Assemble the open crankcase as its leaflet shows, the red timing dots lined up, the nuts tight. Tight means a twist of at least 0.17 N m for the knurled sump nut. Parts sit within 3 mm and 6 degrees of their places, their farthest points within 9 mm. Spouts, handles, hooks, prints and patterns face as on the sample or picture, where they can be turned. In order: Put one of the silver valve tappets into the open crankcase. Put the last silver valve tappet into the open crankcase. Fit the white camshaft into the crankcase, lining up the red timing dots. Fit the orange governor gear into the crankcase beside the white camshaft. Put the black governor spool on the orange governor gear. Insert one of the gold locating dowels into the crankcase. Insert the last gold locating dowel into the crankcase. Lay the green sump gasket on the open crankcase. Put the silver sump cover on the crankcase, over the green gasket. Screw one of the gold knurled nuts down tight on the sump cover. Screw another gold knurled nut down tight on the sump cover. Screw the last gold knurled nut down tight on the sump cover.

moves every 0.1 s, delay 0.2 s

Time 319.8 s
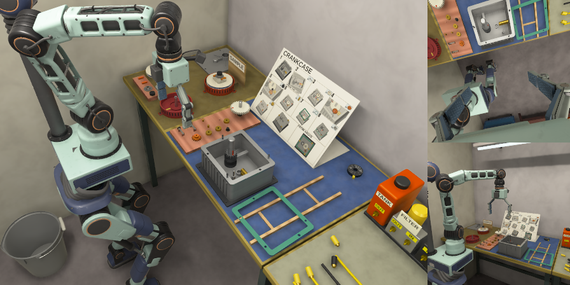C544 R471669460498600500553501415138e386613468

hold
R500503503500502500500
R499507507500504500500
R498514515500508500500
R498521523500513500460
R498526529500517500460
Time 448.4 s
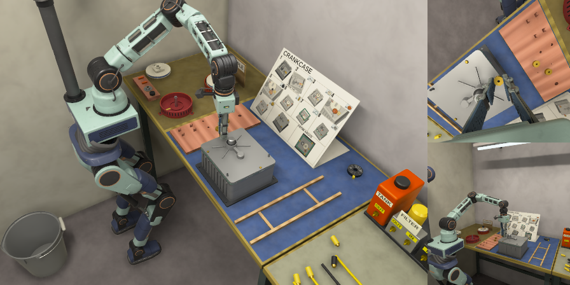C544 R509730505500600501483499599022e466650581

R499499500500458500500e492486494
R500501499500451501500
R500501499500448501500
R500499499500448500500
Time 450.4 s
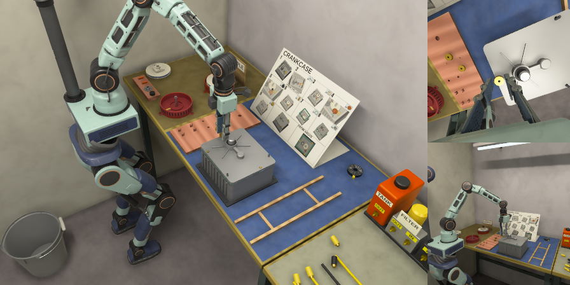C544 R508730506500600502550502413033e446624555

R500500500500448500500
R500501501500448500500
R500500500500449500500
R500500500500449500500
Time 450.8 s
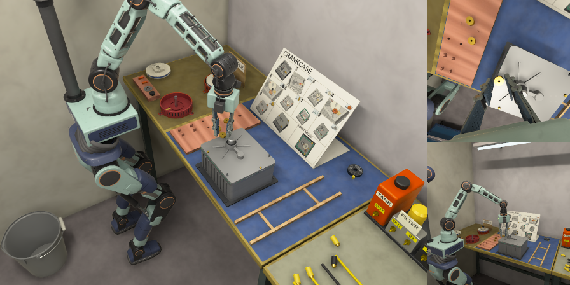C544 R508730505499600502597501474033e444622550

R500500500500454500500
R500500500500466500481
R500500500500494500500
R500500500500522500500
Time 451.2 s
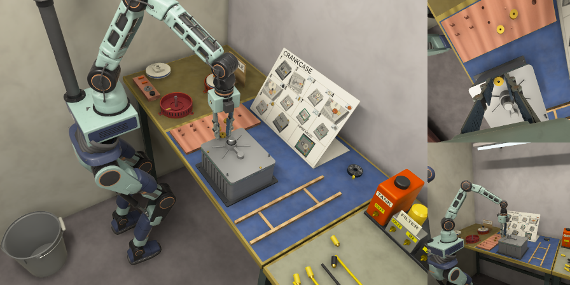C544 R508730505499600501589500546032e442621545

R500500500500541500500e505502510
R500500500500549500500
R500500500500551500500
R500500500500552500500
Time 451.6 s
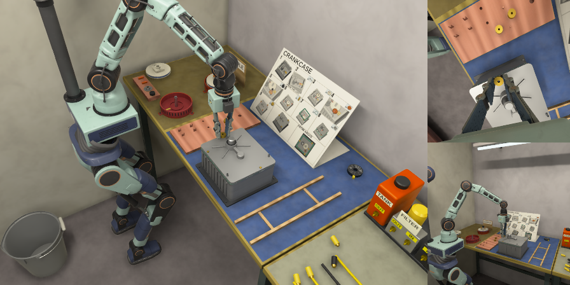C544 R508730505499600502596501527024e443621547

R500500500500553500500
R499500500500552500500e506504514
R499500500500552500500
R499500500500552500500
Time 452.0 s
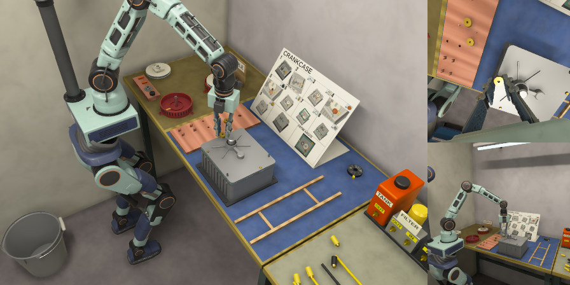C544 R508730505499600502587502452023e445622551

R499499500500552500500
R499499500500552500500
R499499501500553500500e509508516
R499499501500552500500
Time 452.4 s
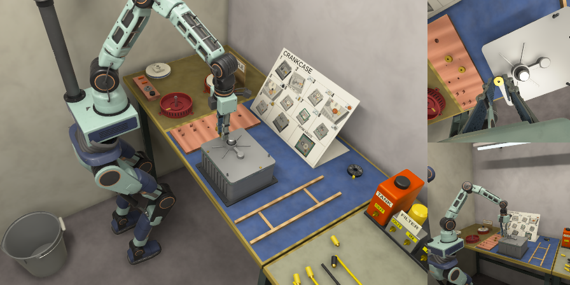C544 R508730505500600502529502404023e448625556

R499499501500552500500
R499499501500552500500
R499499501500552500500e511512517
R499499501500552500500
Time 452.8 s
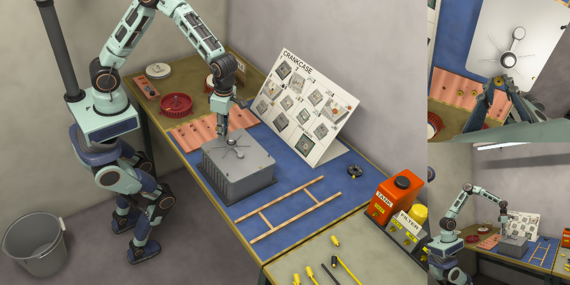C544 R508730505500600502453502412023e451628563

R499499501500552500500
R499499501500552500500
R499498501500552500500e512516516
R499498501500552500500
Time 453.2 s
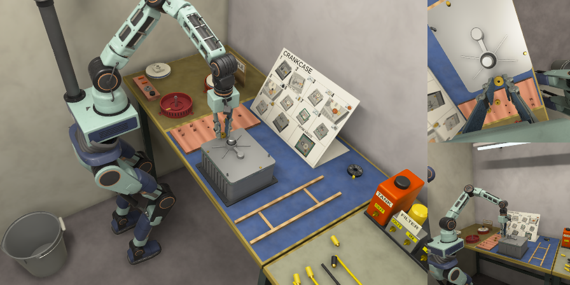C544 R508730505500600501404501471023e456633570

R499498501500552500500
R499498501500551500500e511518513
R499498501500552500500
R499498501500551500500
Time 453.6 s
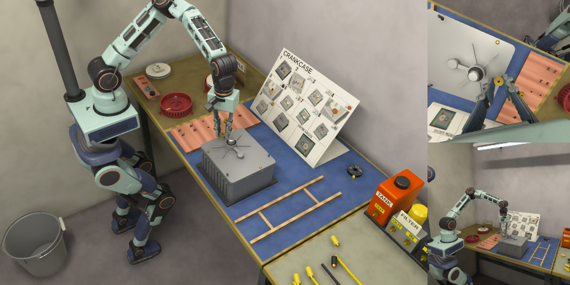C544 R508730505500600501411499546023e461640576

R499498501500545500500
R499498501500536500500e507514508
R499498501500521500500
hold
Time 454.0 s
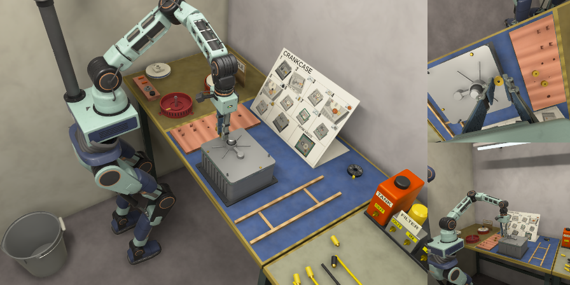C544 R508730505499600501465499594023e465647580

hold
R499498501500485500510
R499498501500469500500
R500498501500457500500e491485494
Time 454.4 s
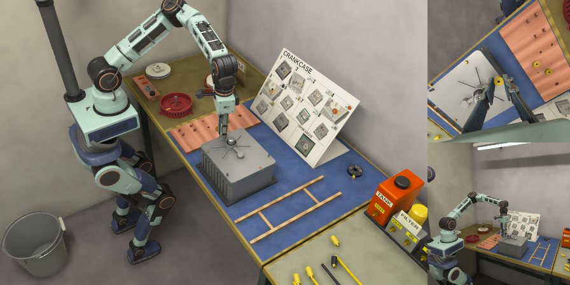C544 R508730505499600501483499599023e467650581

R500500500500451500500
R500501499500449500500
R500500499500448500500e489483489
R500500500500448500500
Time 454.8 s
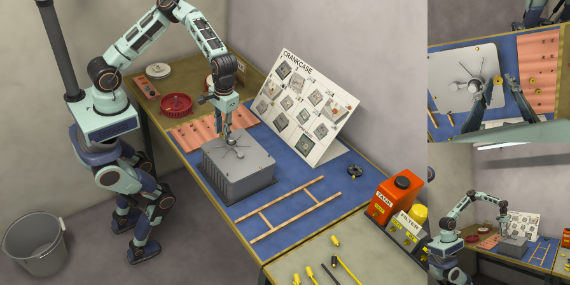C544 R508730506499600501432499574033e463644578

R500500500500448500500
R500500499500448500500
R500500500500448500500e490487487
R501500500500448500500
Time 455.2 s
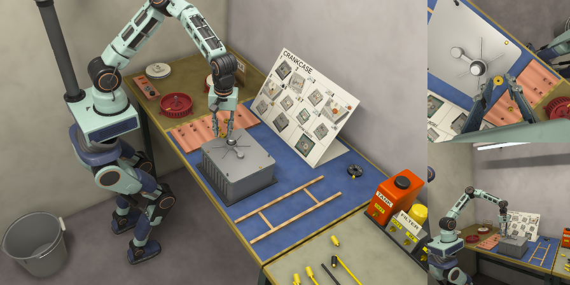C544 R508730505500600501400500504033e458636572

R500500500500448500500
R500500500500448500500
R500500500500447500500e491490486
R500500500500447500500
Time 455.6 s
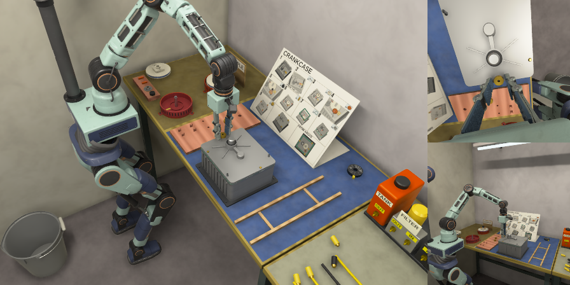C544 R508730505500600501425501434033e453630566

R500500500500448500500
R500500500500449500500
R500500500500448500500
R500500500500448500500e494495489
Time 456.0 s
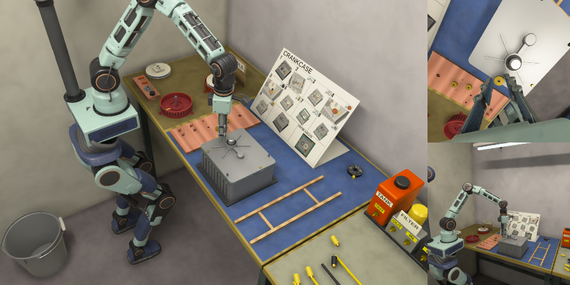C544 R508730505500600502494502400033e449626559

R500500500500449500500
R500500501500448500500
R500500500500448500500
R500500500500448500500
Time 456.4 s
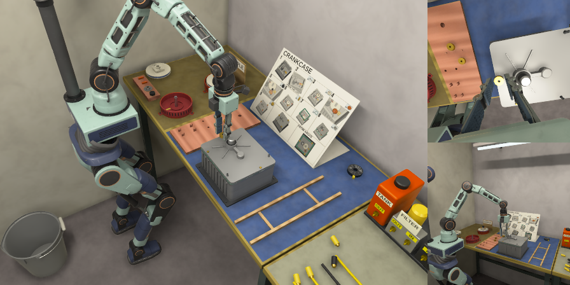C544 R508730505499600502566502425033e446623554

R500500500500448500500
R500500500500449500500e496498492
R500500500500450500500
R500501500500455500500
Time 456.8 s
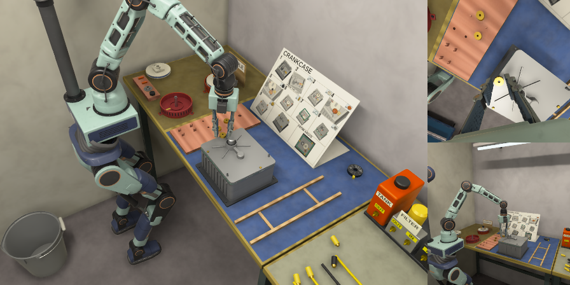C544 R508730505499600502600501493033e443622548

R500500500500467500480
R500500500500494500500
R500500500500521500500
R500500500500540500500
